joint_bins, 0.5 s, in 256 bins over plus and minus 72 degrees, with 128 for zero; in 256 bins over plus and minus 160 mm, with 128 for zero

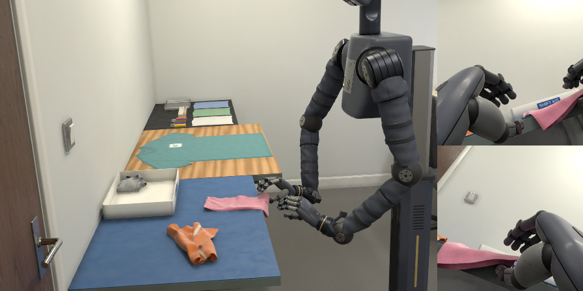R joints 26 22 -111 58 -94 -94 160, 422 -87 18, 86 43 -26, 29 0 96, 32, tips 15 22 124, 21 69 125, 4 69 125, -12 70 121, -28 71 109. L joints -16 8 -23 61 -3 68 14, 360 66 17, 80 -54 -25, -31 -2 -95, 32, tips 15 -23 124, 21 -70 125, 4 -70 125, -12 -71 121, -28 -73 109. Torso joints 823. Base. Camera 556 1844 748, 2 -97 -26, -100 0 -6

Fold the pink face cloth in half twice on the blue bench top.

127 126 128 124 128 127 130 44 128 133 128 128 122 128 128 122 128 128 122 128 128 122 128 128 128 128 128 128 128 128 86 128 128 128 128 128 128 128 128 128 128 128 128 128 128 128 128 128 128 128
